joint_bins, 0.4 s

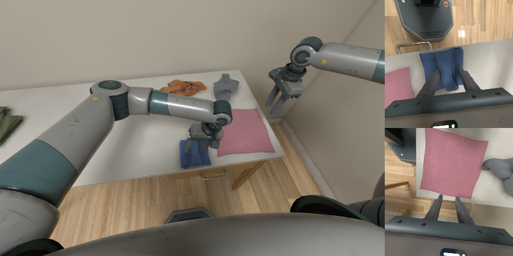R joints 89 68 -97 109 -93 83 -48, 539 -433 977, 0 0 -100, 100 -1 0, 40. L joints 74 -4 -102 96 78 -101 104, 435 -63 862, 0 35 -94, -1 94 35, 60. Torso joints 775. Base. Head -8 55. Camera 127 -14 1489, 56 -8 -82, -14 -99 0

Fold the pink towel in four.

128 128 128 128 128 128 128 80 126 159 139 164 113 152 129 120 128 128 128 128 128 128
